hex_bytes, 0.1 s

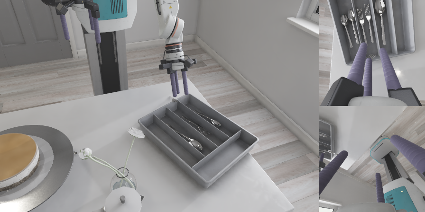R -252 387 852, 0 100 0, -94 0 -35, 116. L 98 581 774, 18 89 -42, -73 -17 -66, 37. Camera 704, 2 64 76, 100 -3 0

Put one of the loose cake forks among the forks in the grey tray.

8008008008008008000007978037DF7D2874849AD6
